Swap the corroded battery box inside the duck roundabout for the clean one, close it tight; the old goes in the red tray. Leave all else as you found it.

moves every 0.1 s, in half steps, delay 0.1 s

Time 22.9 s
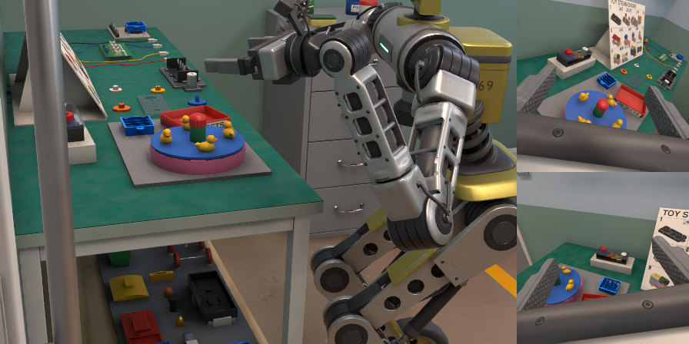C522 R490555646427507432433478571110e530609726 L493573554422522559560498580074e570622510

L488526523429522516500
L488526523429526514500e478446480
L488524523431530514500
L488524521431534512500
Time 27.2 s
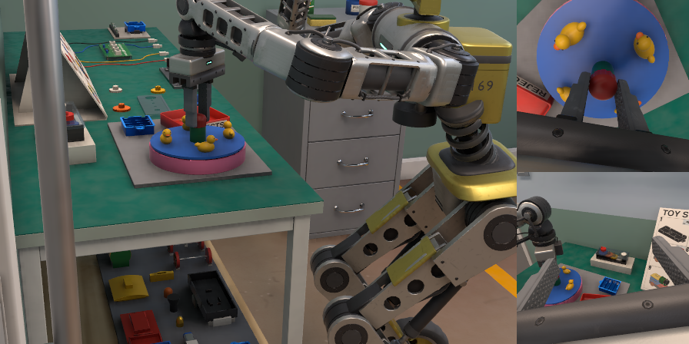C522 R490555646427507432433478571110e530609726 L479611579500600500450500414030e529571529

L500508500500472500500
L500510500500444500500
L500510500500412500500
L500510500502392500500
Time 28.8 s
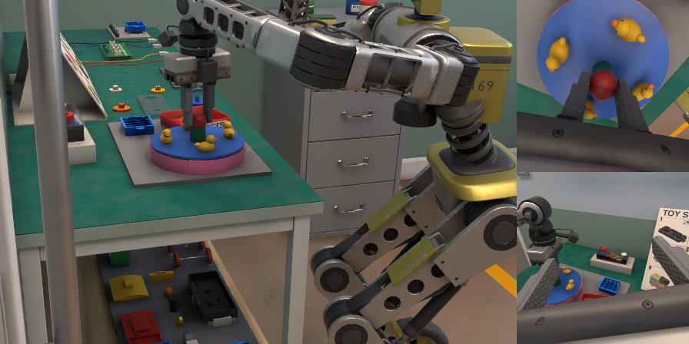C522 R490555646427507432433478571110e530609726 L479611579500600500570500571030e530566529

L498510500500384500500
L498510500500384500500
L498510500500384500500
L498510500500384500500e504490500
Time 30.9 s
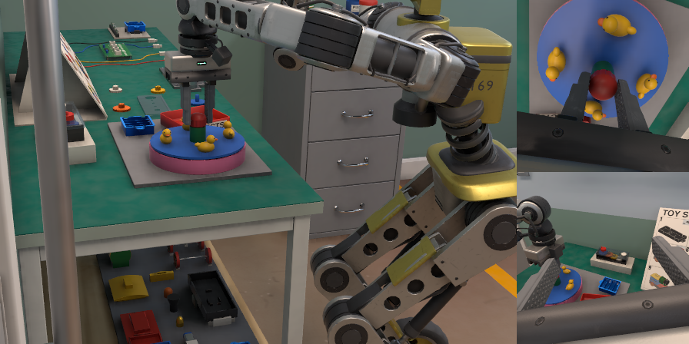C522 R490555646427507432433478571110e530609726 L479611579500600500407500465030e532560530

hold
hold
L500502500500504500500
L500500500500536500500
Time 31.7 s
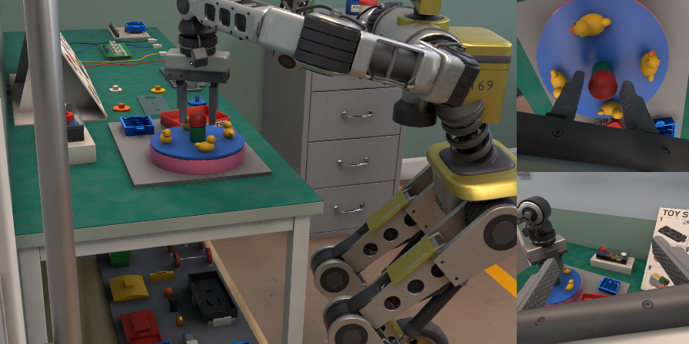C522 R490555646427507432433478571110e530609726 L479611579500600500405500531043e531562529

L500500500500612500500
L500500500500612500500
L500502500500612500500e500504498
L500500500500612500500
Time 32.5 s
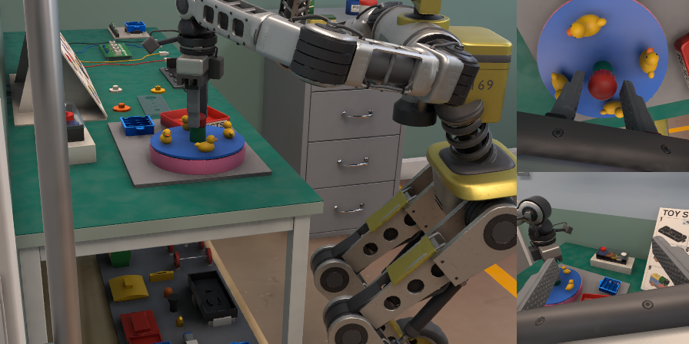C522 R490555646427507432433478571110e530609726 L479611579500600500538500593043e530566529

L500500500500612500500
L500500500500612500500
L500500500500612500500
L500500500500610500500e502502498
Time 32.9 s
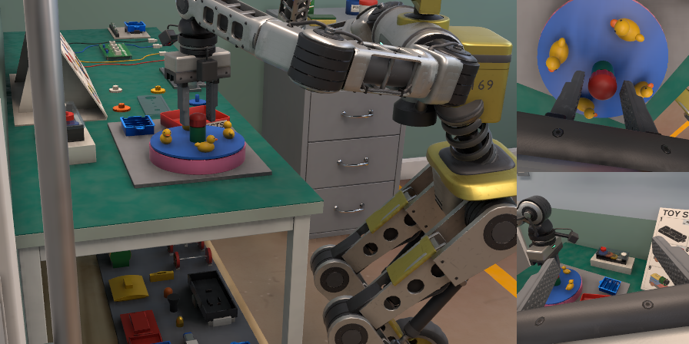C522 R490555646427507432433478571110e530609726 L479611579500600500593500536043e529568529

L500502500500610500500
L500500500500612500500
L500500500500612500500
L500500500500612500500
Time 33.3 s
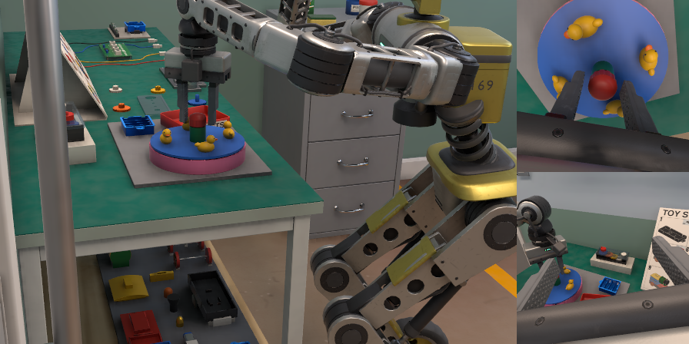C522 R490555646427507432433478571110e530609726 L479611579500600500590500457043e529569529

L500500500500610500500
L500500500500576500500
L500500500500532500460
L500500500500506500460
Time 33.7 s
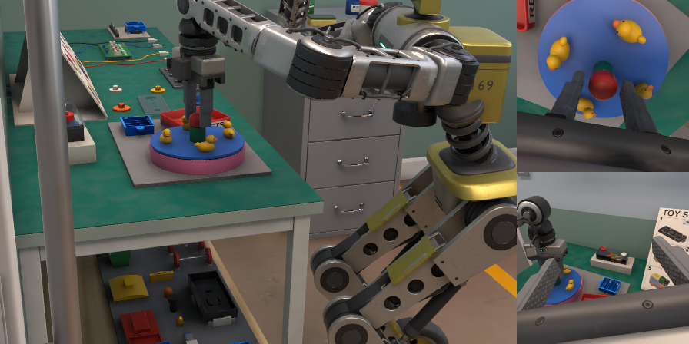C522 R490555646427507432433478571110e530609726 L479611579500600500554500416039e529571529

L500500500500500500461
hold
L500500500500498500500
L500504500500484500500
L500506500500464500500
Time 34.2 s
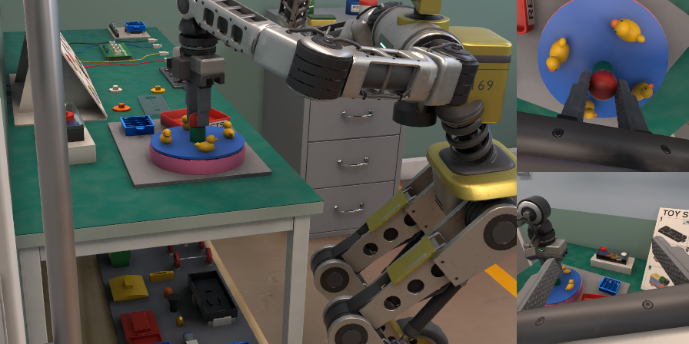C522 R490555646427507432433478571110e530609726 L479611579500600500558500418030e529571529

L500506500500432500500e502492500
L500506500500402498500
L500506500500384498500
L500506500500380500500
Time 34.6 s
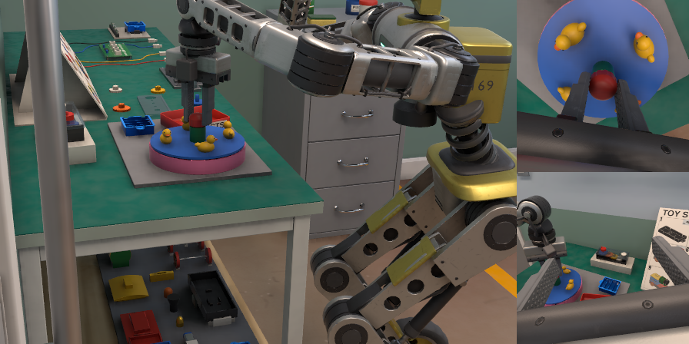C522 R490555646427507432433478571110e530609726 L479611579500600500595500469030e529569529

L500506500500380500500
L500506500500380500500
L500506500500380500500e504492498
L500506500500380500500
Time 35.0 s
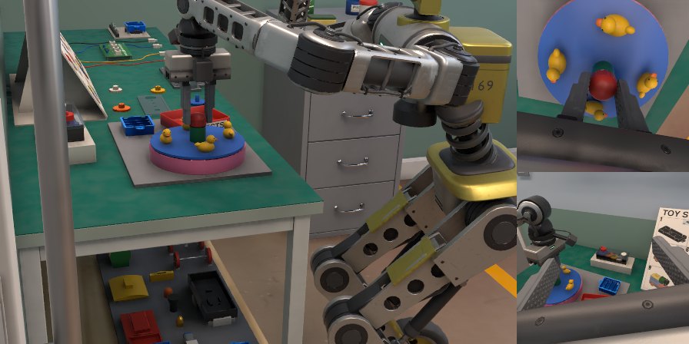C522 R490555646427507432433478571110e530609726 L479611579500600500585500552030e530568529

L502506500502380500500
L502506500502380500500
L502506500500382500500e504488500
L502506500500382498500
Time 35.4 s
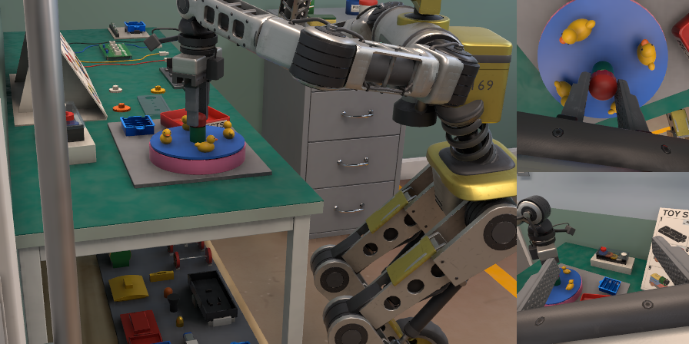C522 R490555646427507432433478571110e530609726 L479611579499600500516500599030e530566529

L502506500500380498500
L502506500500380498500
L502506500502380498500
L502506500502380500500
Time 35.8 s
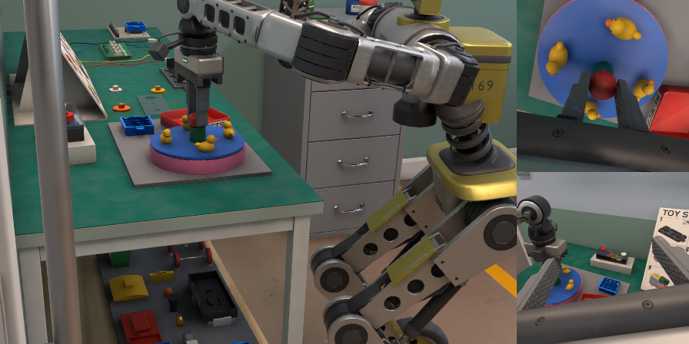C522 R490555646427507432433478571110e530609726 L479611579500600500435500576030e531564529

L502506500502380500500e504486500
L500506500502380500500
L500506500500380500500
L500506500500384500500
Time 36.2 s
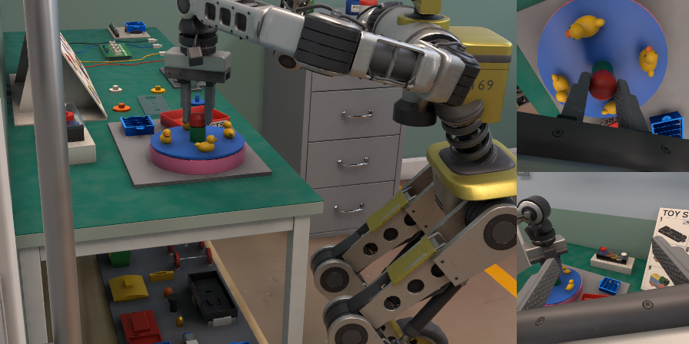C522 R490555646427507432433478571110e530609726 L479610579500600500400500500030e531561529

L500506500502420500500
L500506500500466500500
L500506500500492500500
hold
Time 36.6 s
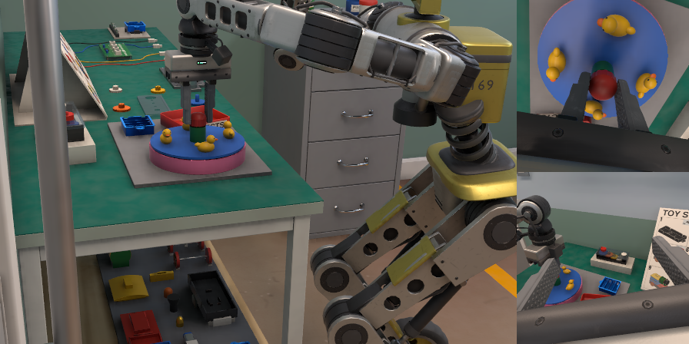C522 R490555646427507432433478571110e530609726 L479610579500600500406500465030e532560529

L500500500
hold
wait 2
L500500500500500500513
hold
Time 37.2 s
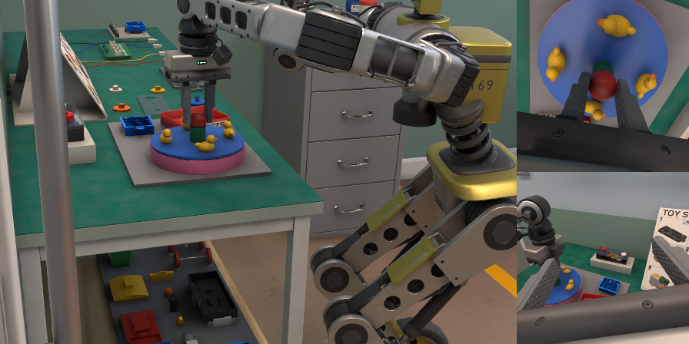C522 R490555646427507432433478571110e530609726 L479610579500600500406500465043e532560529

hold
L500500500500528500500
L500500500500572500500
L500500500500602500500
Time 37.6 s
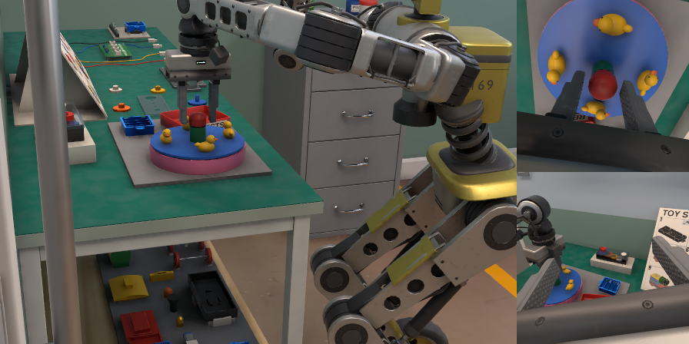C522 R490555646427507432433478571110e530609726 L479610579500600500401500488043e531561529

L500500500500610500500
L500502500500612500500
L500500500500612500500
L500500500500612500500
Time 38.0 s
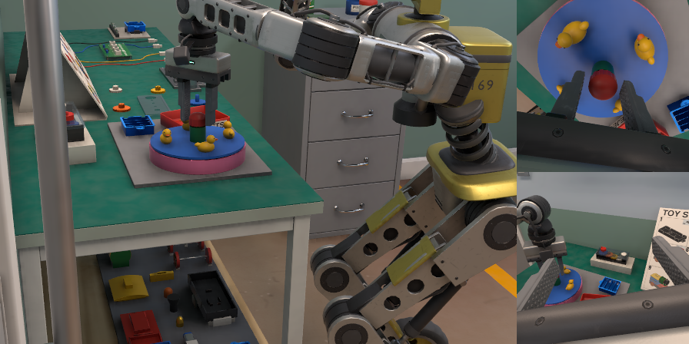C522 R490555646427507432433478571110e530609726 L479610579500600500423500564043e531564529

L500500500500612500500
L500500500500610500500e500502500
L500500500500610500500
L500500500500612500500
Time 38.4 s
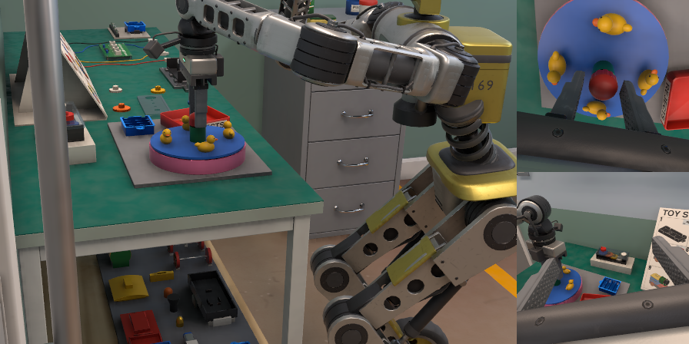C522 R490555646427507432433478571110e530609726 L479610579500600500493500600043e530565529

L500502500500612500500
L500500500500612502500
L500500500500612502500
L500500500500612500500
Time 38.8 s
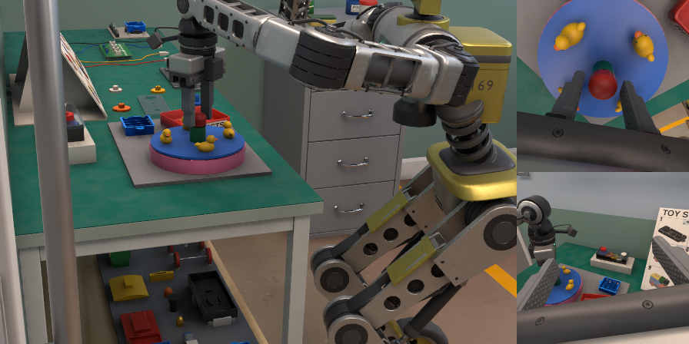C522 R490555646427507432433478571110e530609726 L479610579500600500568500573043e530567529

L500500500500612500500
L500500500500612500500e500500500
L500500500500612500500
L500500500500612500500
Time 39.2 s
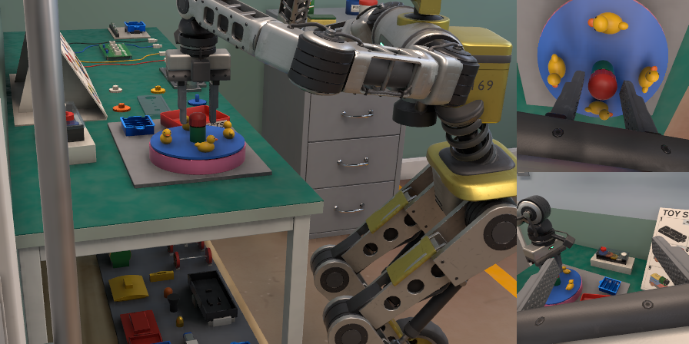C522 R490555646427507432433478571110e530609726 L479610579500600500600500500043e530568529

L500500500500612500500
L500500500500612500500
L500500500500610500500
L500502500500582500500
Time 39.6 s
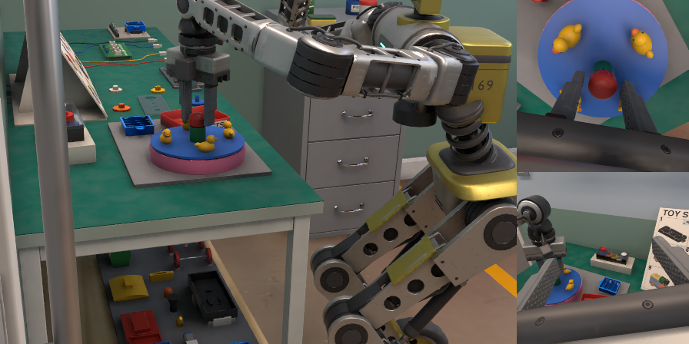C522 R490555646427507432433478571110e530609726 L480610579500600500568500427043e529570529

L500500500500540500460
L500500500500510500460
L500500500500500500468
hold
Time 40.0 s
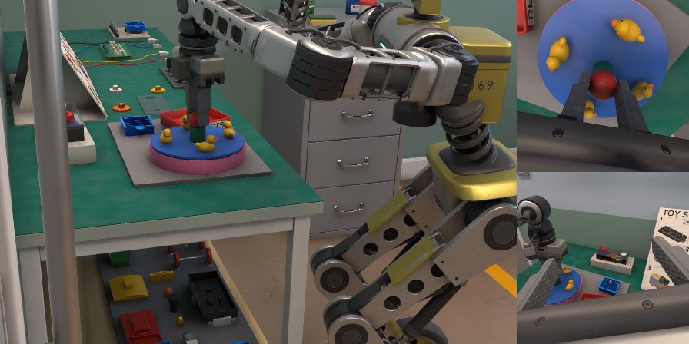C522 R490555646427507432433478571110e530609726 L480611579500600500555500416030e529571529

hold
L500502500500488500500
L500504500500470500500
L500506500500440500500
L500506500500406500500e502490500
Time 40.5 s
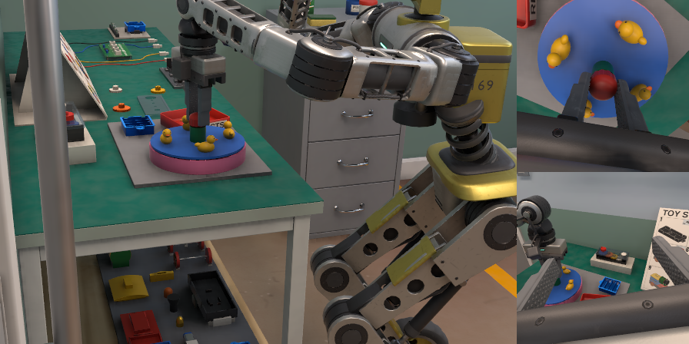C522 R490555646427507432433478571110e530609726 L480611579500600500567500425029e529571529

L500506500500386500500
L500506500500382500500
L500506500500382500500
L500506500500380500500
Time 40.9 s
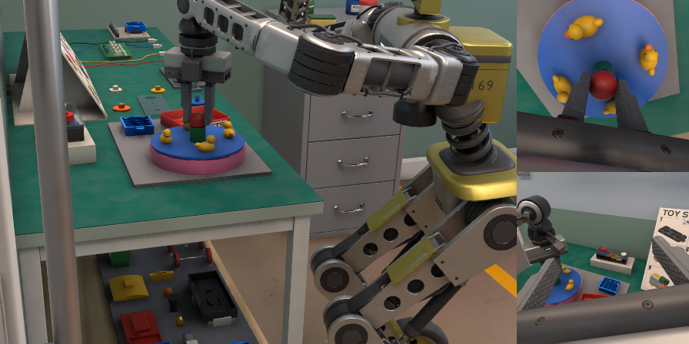C522 R490555646427507432433478571110e530609726 L479611579500600500600500496029e529569529

L500506500500380500500
L500506500500380500500
L500506500500380500500e502490500
L500506500500382498500
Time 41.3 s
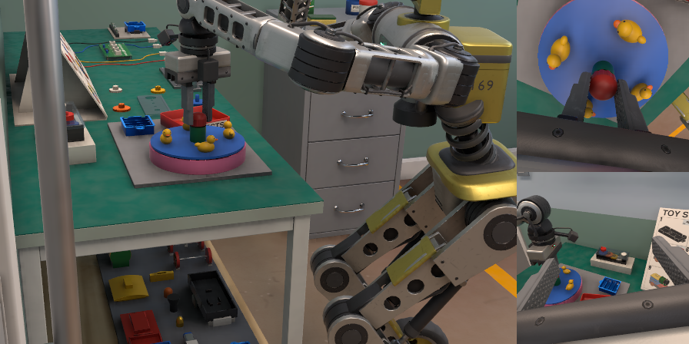C522 R490555646427507432433478571110e530609726 L479610579500600500567500574029e530567529

L500506500500382500500
L500506500500380500500
L500506500502380500500
L500506500500380500500e502488502
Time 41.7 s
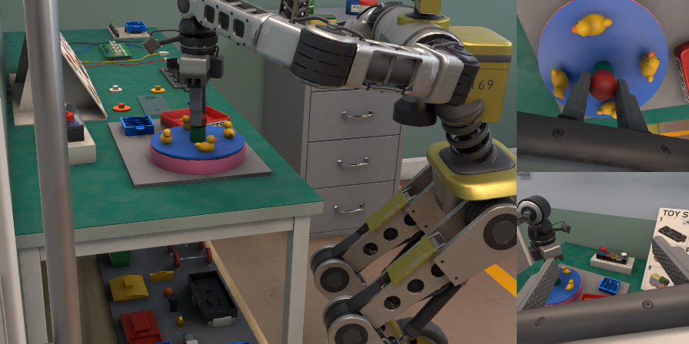C522 R490555646427507432433478571110e530609726 L479610579500600500488500599029e530566529

L500506500500380500500
L500506500502380500500
L500506500502382500500
L500506500502382500500
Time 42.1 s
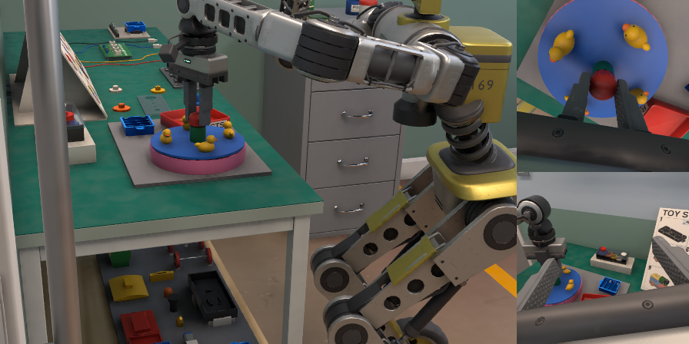C522 R490555647427507432433478571110e530609726 L479610579500600500416500555029e531563529

L500506502502380500500
L500506502500380500500e504486502
L500506500500410500500
L500506500500456500500
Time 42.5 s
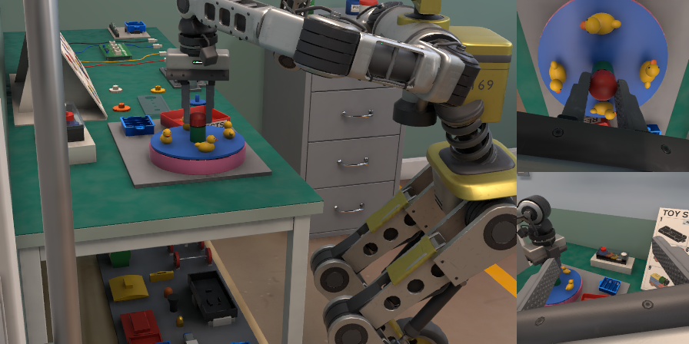C522 R490555646427507432433478571110e530609726 L479610579500600500403500474029e531561529

hold
hold
L500500500
hold
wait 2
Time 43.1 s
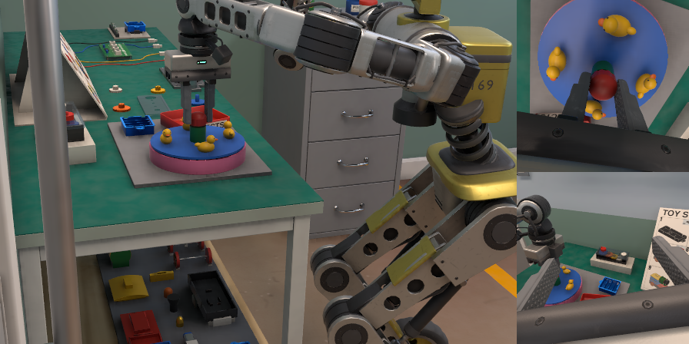C522 R490555646427507432433478571110e530609726 L479610579500600500407500464029e531561529

hold
L500500500500500500514
hold
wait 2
L500500500500520500500
